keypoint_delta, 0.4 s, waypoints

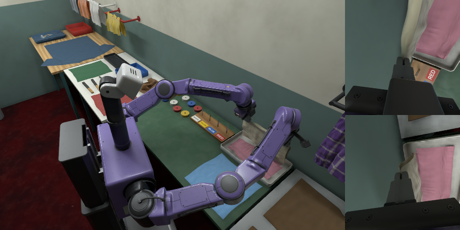R 477 711 661, 35 90 25, -73 43 -53, 2. L 354 711 829, 35 90 26, -73 44 -53, 2. Base. Camera 887, -2 63 78, 100 3 0

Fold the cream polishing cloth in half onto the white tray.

R517525512504498502511495507 L518526512510494508503497503
